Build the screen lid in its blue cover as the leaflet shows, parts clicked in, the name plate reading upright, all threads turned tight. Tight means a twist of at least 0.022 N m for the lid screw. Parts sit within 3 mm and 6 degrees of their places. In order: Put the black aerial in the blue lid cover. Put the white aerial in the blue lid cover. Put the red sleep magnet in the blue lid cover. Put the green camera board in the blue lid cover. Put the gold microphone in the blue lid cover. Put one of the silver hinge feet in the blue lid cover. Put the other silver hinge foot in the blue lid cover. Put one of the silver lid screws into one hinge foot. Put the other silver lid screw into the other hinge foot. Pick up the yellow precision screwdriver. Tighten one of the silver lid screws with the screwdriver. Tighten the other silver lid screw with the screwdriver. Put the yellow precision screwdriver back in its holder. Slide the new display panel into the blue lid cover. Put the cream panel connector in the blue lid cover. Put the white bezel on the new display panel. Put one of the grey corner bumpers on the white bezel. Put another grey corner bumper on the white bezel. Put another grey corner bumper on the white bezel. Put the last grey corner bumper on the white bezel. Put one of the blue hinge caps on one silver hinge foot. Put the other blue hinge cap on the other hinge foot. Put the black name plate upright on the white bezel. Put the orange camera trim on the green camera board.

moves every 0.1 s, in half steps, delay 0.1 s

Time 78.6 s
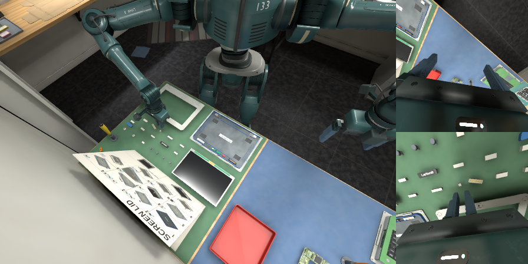C561 R445692363497600496420500560014e407597413 L604630310499600501597501477110e653575367

R389498471506500498500
R395498473506498498500 L500502500
R412502477 L500502500
R430508482502500500500e503502488
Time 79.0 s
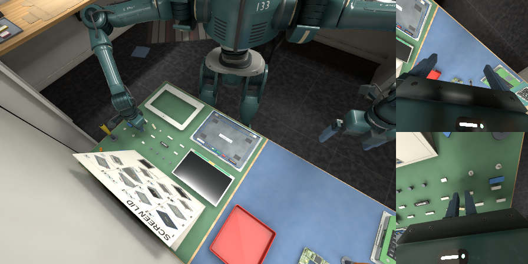C561 R422691357500600500420500559014e405596419 L604631310499600501597501477110e653575367

R453514486e504500482
R471516490500500500500 L500502500
R486512497
hold
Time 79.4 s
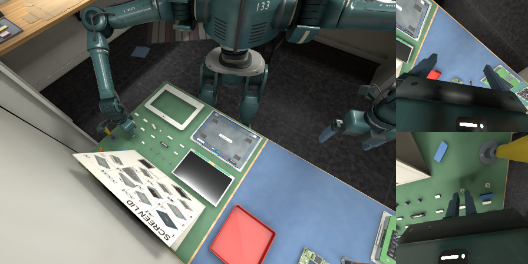C561 R412694354501600501420500560014e406597416 L604631310499600501597501477110e653575367

hold
R500500500
R500502500
R500510500
R500518502
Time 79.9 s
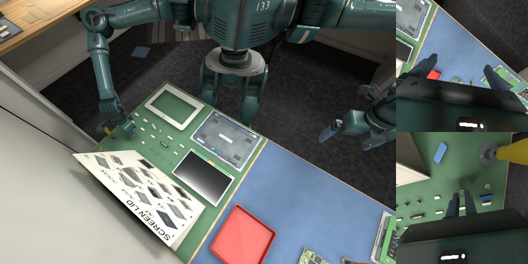C561 R412695354500600500420500560014e406597416 L604631310499600501597501477110e653575367

R500518502
R500512500
R500506498
R500502500
